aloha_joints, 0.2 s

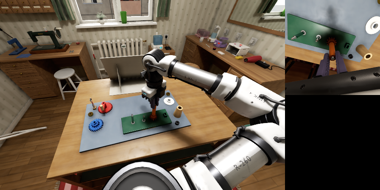R joints 72 105 -74 125 -69 100 11, 595 -60 144, -6 -9 -99, 71 -71 2, 17. Torso joints 588. Base. Head 0 44. Camera 252 0 543, 72 0 -70, 0 -100 0
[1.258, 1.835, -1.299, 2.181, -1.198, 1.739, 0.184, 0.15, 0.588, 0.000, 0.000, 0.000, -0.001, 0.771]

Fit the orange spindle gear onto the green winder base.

[1.256, 1.825, -1.319, 2.190, -1.216, 1.725, 0.189, 0.00, 0.588, 0.000, 0.000, 0.000, -0.002, 0.770]
